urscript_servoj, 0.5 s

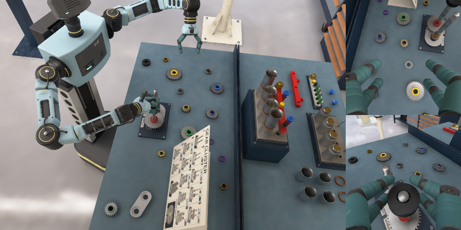R joints 68 52 -70 109 113 -45 49, 479 -15 1079, 12 86 -50, 99 -13 0, 22, tips 19 -21 129, 19 17 128, -19 32 131, -19 -32 131. L joints 82 71 -56 97 107 -91 60, 500 303 1165, 26 -42 -87, -86 -52 0, 70, tips 19 43 131, 19 -43 131, -19 -43 131, -19 43 131. Torso joints 734. Base. Camera 908 -653 2113, -25 49 -83, 87 49 3
servoj([1.1941, 0.9035, -1.2252, 1.9016, 1.9778, -0.7905, 0.8537]) # right
rq_move(205) # right
set_thumb([0.019, -0.021, 0.129]) # right
set_index([0.019, 0.017, 0.128]) # right
set_middle([-0.019, 0.032, 0.131]) # right
set_ring([-0.019, -0.032, 0.131]) # right
servoj([1.4329, 1.2446, -0.9813, 1.7000, 1.8592, -1.5816, 1.0548]) # left
rq_move(94) # left
set_thumb([0.019, 0.043, 0.131]) # left
set_index([0.019, -0.043, 0.131]) # left
set_middle([-0.019, -0.043, 0.131]) # left
set_ring([-0.019, 0.043, 0.131]) # left
set_torso([0.734])
set_base([0.000, 0.000, 0.0000])

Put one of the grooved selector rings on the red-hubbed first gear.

servoj([1.0088, 0.8641, -1.2787, 1.8086, 1.9596, -0.6843, 0.6417]) # right
set_middle([-0.019, 0.015, 0.127]) # right
set_ring([-0.019, -0.015, 0.127]) # right
servoj([1.4339, 1.2428, -0.9813, 1.6972, 1.8590, -1.5831, 1.0544]) # left
rq_move(93) # left
set_thumb([0.019, 0.044, 0.131]) # left
set_middle([-0.019, -0.044, 0.131]) # left
set_base([0.000, 0.000, 0.0003])
